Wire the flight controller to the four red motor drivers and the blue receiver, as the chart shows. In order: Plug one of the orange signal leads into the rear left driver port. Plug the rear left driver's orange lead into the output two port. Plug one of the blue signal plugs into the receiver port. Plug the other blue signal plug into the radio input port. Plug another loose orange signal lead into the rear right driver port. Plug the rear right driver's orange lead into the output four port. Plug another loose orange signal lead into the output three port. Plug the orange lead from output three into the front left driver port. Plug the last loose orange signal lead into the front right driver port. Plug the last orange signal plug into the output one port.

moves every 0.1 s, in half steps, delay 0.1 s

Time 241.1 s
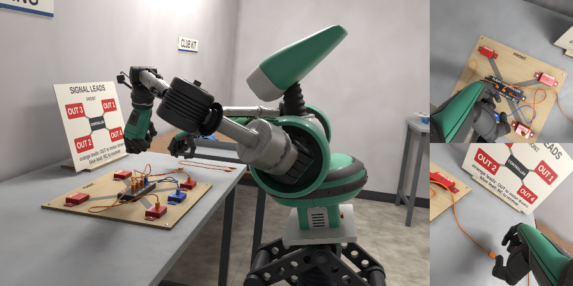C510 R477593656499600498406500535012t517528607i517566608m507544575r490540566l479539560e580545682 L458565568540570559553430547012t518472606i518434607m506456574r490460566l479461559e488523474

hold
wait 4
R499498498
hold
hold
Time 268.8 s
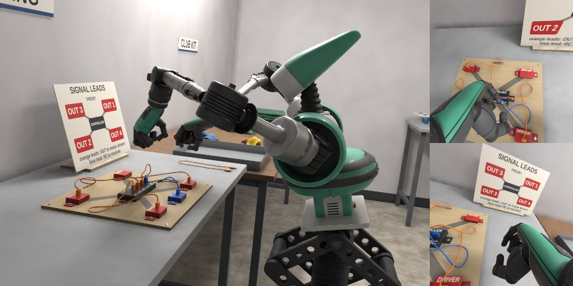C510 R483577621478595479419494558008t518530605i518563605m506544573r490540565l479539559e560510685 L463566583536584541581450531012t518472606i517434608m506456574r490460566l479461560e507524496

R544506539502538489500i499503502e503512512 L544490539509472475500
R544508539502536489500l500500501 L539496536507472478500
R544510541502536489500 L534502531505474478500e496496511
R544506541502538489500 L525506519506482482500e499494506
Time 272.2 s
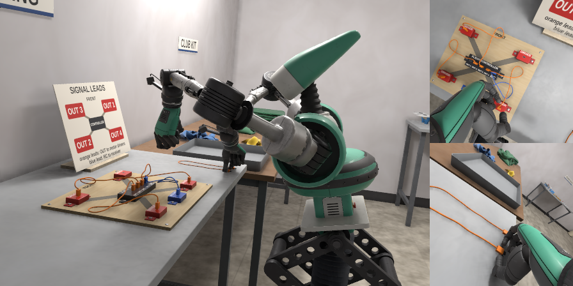C510 R523604659499600501536499593013t518528607i517566608m506544574r490540566l479539560e561520693 L476565595540569560553429547012t518472606i517434608m506456574r490460566l479461560e506523500

R502508500
hold
Rt499500501
hold
Rt499502501i500498501
Rt500504501i501496501
hold
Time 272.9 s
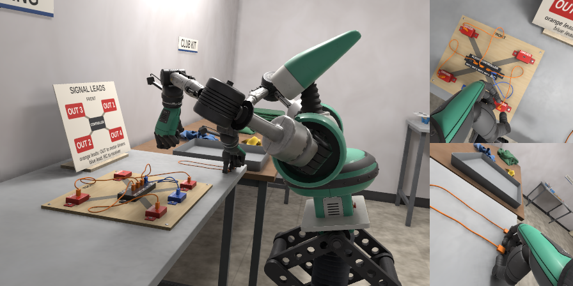C510 R523605659499600501536500593012t518528606i518566607m506544574r490540566l479539560e561520693 L476565595540569560553429547012t518472606i517434608m506456574r490460566l479461560e506523500

Rt500504501i500496501
Ri500496500
Ri500496500
Rt500502500i500496500
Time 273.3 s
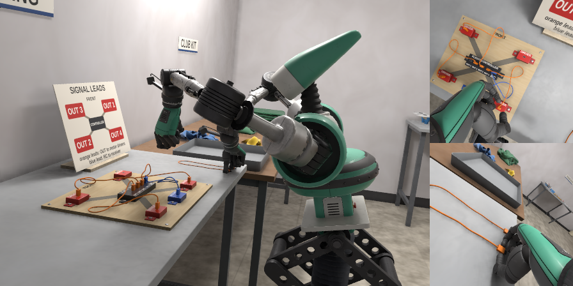C510 R523605659499600501536500593006t517531606i518561607m506544574r490540566l479539560e561520693 L476565595540569560553429547012t518472606i517434608m506456574r490460566l479461560e506523500

Rt500503501i500496501
Ri500496501
Rt501500500i500499500
Rt501503498i501497498m500500498r500500498l500500498
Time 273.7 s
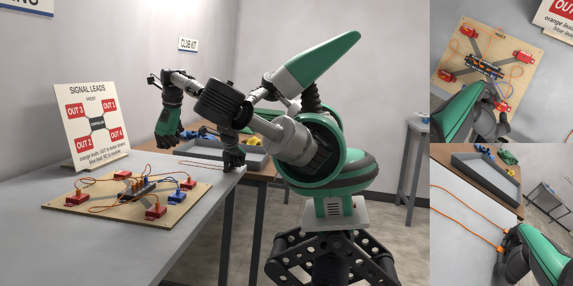C510 R523605659499600501536499593003t517533606i518559608m506544574r490540566l479539560e561520693 L476565595540569560553429547012t518472606i517434608m506456574r490460566l479461560e506523500

Rt501506497i501495497m500500497r500500497
Rm500500497l501500497
Rt500506498i501493498m500500497r500500497
Rm500500497r500500497l501501497
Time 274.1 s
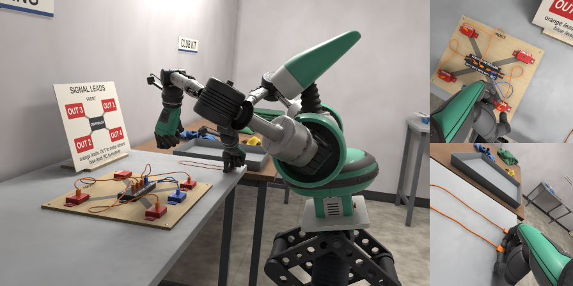C510 R523605659499600501536499593002t518534605i519559606m506544572r490540564l479539558e561520693 L476565595540569560553429547012t518472606i517434608m506456574r490460566l479461560e506523500

Rm500500497
Rm500500497r500500497l500500498
Rm500500497l500500498
R500504500m500500497r500500497l500500498
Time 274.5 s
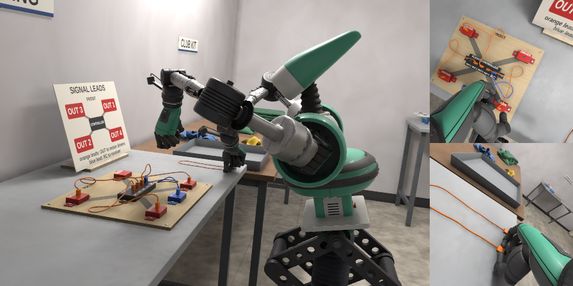C510 R523605659499600501536499593002t518534606i519558607m506544568r490540560l479540555e561520693 L476565595540569560553429547012t518472606i517434608m506456574r490460566l479461560e506523500

R500500500
R500492500m500500497r499501498l500501498 L498502500
R498482498
R494470493499496504500
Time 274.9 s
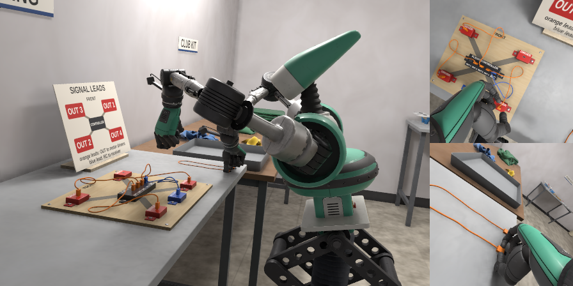C510 R523604660499600501536499593002t517534606i519558608m506544565r490540558l479540552e561520693 L476565595540570560553429547012t518472606i517434608m506456574r490460566l479461560e506523500

R489462486500490508500t501507497m500501499r500501499l500501499
R480456476499482513500
R470454468497474515500
R465454463498470519500r500502499
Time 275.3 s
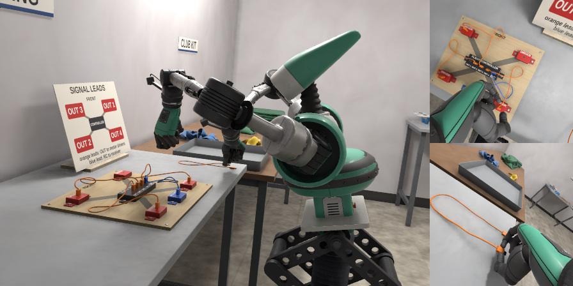C510 R520597657493600500529502596002t517534606i519558608m506545563r490542556l478542551e564517693 L476565595540570560553429547012t518472606i517434608m506456574r490460566l479461560e506523500

R463454463499470521500e508476488
R463454461497470521500e510476490
R461456462497470521500
R460462460497468521500
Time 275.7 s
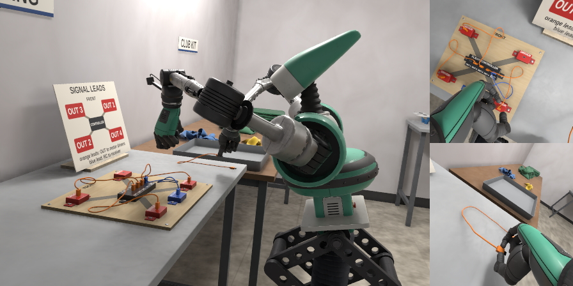C510 R512587649480598496507506600003t518534606i519558608m506545563r490543556l478542551e565513690 L476565595540569560553429547012t518472606i517434608m506456574r490460566l479461560e506523500

R457470456499468521500
R455480455499470521500
R452486451497470521500
R450490452497470521500
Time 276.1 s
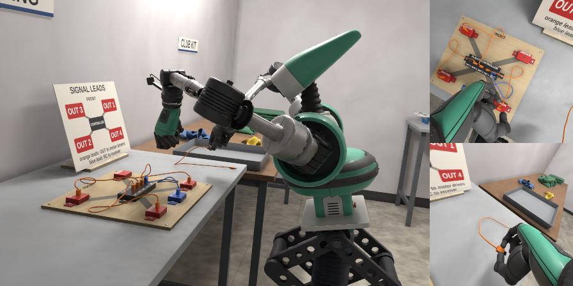C510 R502580639467594488483506598003t518534606i519558608m506545563r490543556l478542551e564511689 L476566595540570560553429547012t518472606i517434608m506456574r490460566l479461560e506523500

R450490452497468521500e487498489
R452490451497468521500e488498490
R450490452497470523500e484502493
R451490454497470523500e482506494
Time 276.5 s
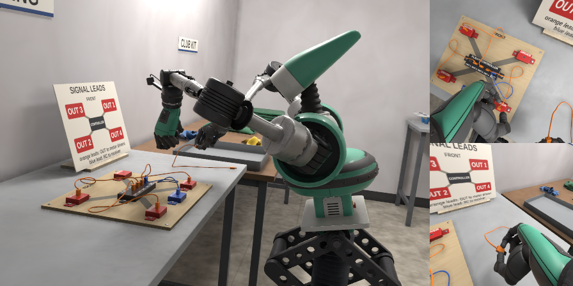C510 R491578628457587477460504591003t518534606i519558608m506545563r490543556l478542551e561510686 L476566595540570560553429547012t518472606i517434608m506456574r490460566l479461560e506523501

R451492454497470521500e483510496 L500500500498500498500
R450492452497468521500e482510494
R449492454497468521500 L500500502500500500500
R451490456497470521500
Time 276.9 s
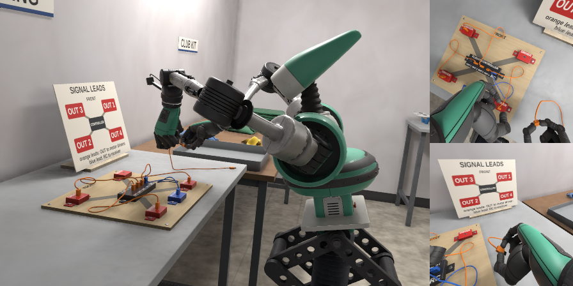C510 R480575617450579465440497580003t518534606i519558608m506545563r490543556l478542551e557512684 L476566595540570559552429548012t518472606i517434608m506456574r490460566l479461560e506522501

R456492459498474519500
R466494469497480515500
R477496481498486511500
R490498492
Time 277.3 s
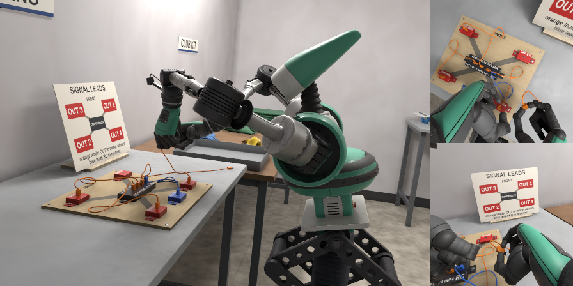C510 R471573608448572454427490567003t518534606i519558608m506545563r490543556l478542551e553515683 L476566595540570559552429548012t518472606i517434608m506456574r490460566l479461560e506522501

R498498498498498502500
R500500500
hold
hold
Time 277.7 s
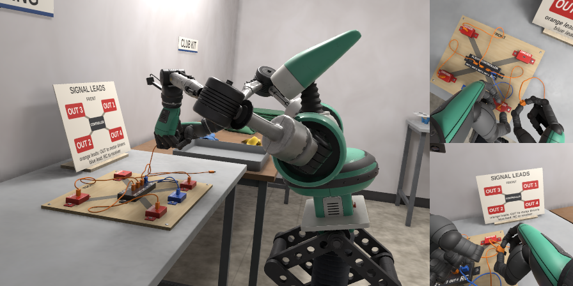C510 R469573607448571452425488565003t518534606i519558608m506545563r490543556l478542551e552516683 L476566595540570559552429548012t518472606i517434608m506456574r490460566l479461560e506522501

hold
hold
L496504511
L491510525500500498500
L486516538501498496500
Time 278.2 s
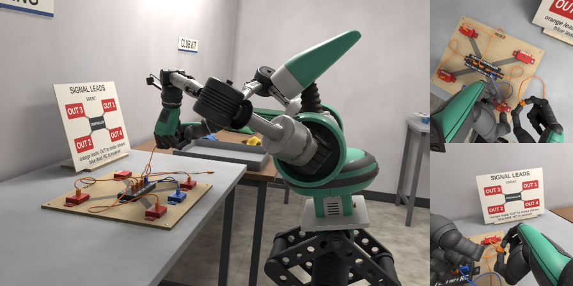C510 R469573607448571452425488565003t518534606i519558608m506545563r490543556l478542551e552516683 L475566596540570559552429548012t518472606i517434608m506456574r490460566l479461560e505522502

L486518546501498496500
L487518544
L492516537
L497512523
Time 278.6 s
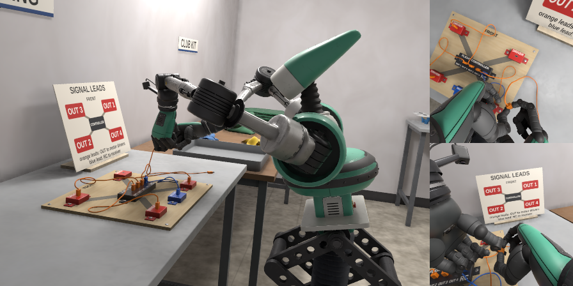C510 R469573607448571452425488565003t518534606i519558608m506545563r490543556l478542551e552516683 L472570605542568560550428548012t518472606i517434608m506456574r490460566l479461560e502524510

L501508512
L503504505
hold
hold
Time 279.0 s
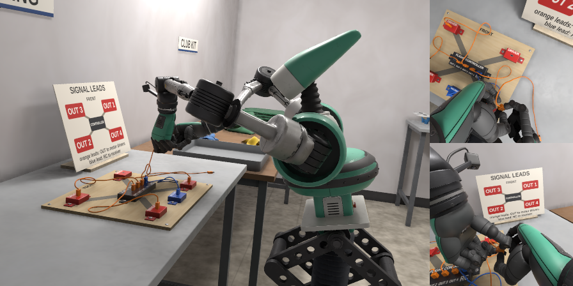C510 R469573607448571452425488565003t518534606i519558608m506545563r490543556l478542551e552516683 L472572608542568560550428548012t518472606i517434608m506456574r490460566l479461560e501524513

hold
L500500500t500495500i501505500
hold
L500502502i501505500
L502500502i500505500
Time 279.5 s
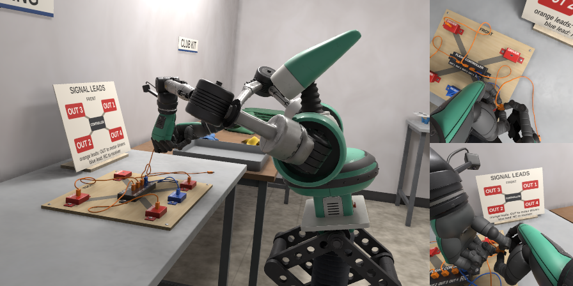C510 R469573607448571452425488565003t518534606i519558608m506545563r490543556l478542551e552516683 L472572609541568560550428548006t518468606i518438608m506456574r490460566l479461560e501524513

Lt500499500i500505500
Lt500498500i500505500
Lt500497500i500500499
Lt500497500i500499499
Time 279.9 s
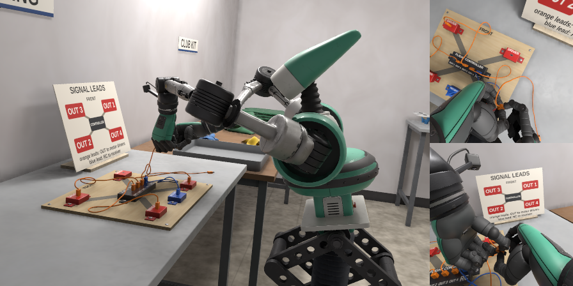C510 R469573607448571452425488565003t518534606i519558608m506545563r490543556l478542551e552516683 L472572609541568560550428548001t518466606i518443608m506456574r490460566l479461560e501524513

Lt500497500i500499500
Lt500497500
Lt500497500
Lt500502500
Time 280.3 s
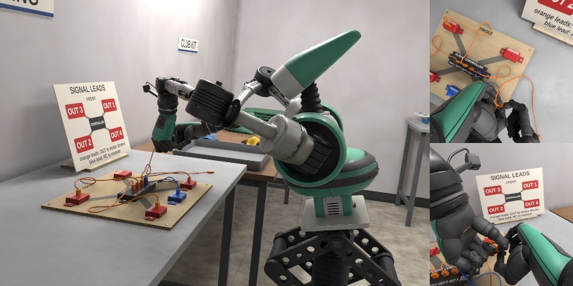C510 R469573607448571452425488565003t518534606i519558608m506545563r490543556l478542551e552516683 L472572609542568560550428548000t518463606i518441608m506456574r490460566l479461560e501524513

L500500500t501494495i502509495m500500498r500500499l500500498
Lt502485490i503516490m500500497r500500497l501500497
Lt503479485i504520485m500500497
Lt503480486m500500497r500500497l501499497
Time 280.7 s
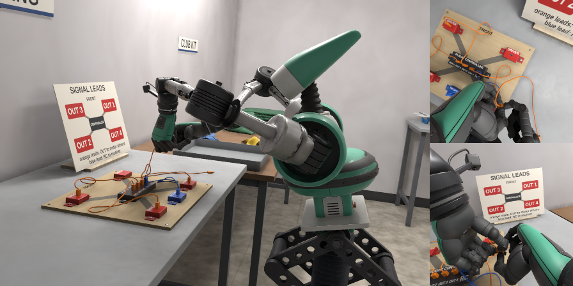C510 R469573607448571452425488565002t518534606i519558608m506545563r490543556l478542551e552516683 L472572609542568560550428548000t518462605i519443607m506456572r490460564l479461558e501524513

Rt501505498i501495497 Lt503479486i504520486m500500497r500500497
Rt500502499i500498499 Lm500500497r500500497l500500498
R500498500t500499500i500501500 Li504521485m500500497r500500497l500500498
Rt500498500 Lm500500497r500500497l500500498
